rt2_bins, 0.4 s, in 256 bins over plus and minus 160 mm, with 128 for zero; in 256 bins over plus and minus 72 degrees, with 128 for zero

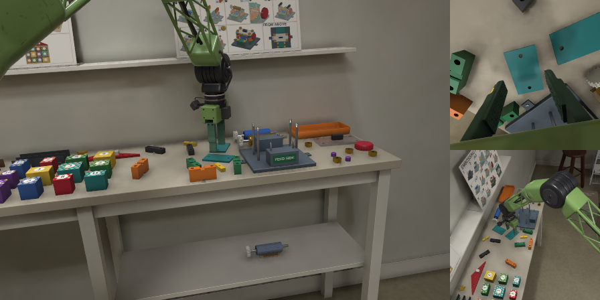R 1010 57 43, 0 0 -100, 100 4 0, 63. Base. Camera 50 -381 382, 87 38 -32, 38 -92 -5

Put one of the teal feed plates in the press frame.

0 129 128 102 128 128 128 101 128 128 128
